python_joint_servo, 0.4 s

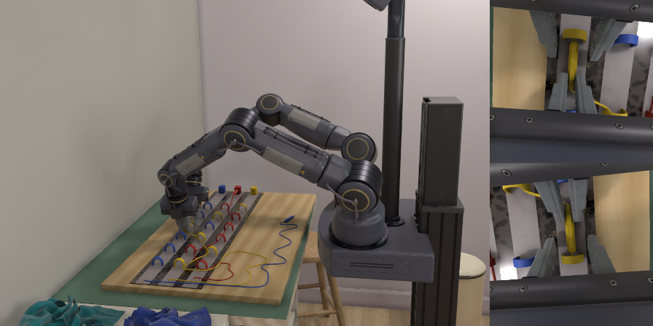R joints 6 65 27 65 -28 55 -66, 607 -39 845, 1 37 -93, 100 -2 0, 41. L joints -8 65 6 62 -4 53 -78, 607 5 844, 0 -37 -93, -100 2 0, 10. Torso joints 509. Base. Camera 64 1595 1478, 20 -95 -25, -98 -20 -3
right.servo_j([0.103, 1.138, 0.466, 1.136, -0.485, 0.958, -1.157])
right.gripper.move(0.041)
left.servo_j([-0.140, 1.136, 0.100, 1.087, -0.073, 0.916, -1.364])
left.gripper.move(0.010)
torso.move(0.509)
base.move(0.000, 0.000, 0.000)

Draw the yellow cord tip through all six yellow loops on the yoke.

right.servo_j([0.175, 1.107, 0.472, 1.163, -0.478, 0.966, -1.219])
left.servo_j([-0.203, 1.184, 0.098, 1.038, -0.075, 0.914, -1.306])
left.gripper.move(0.001)
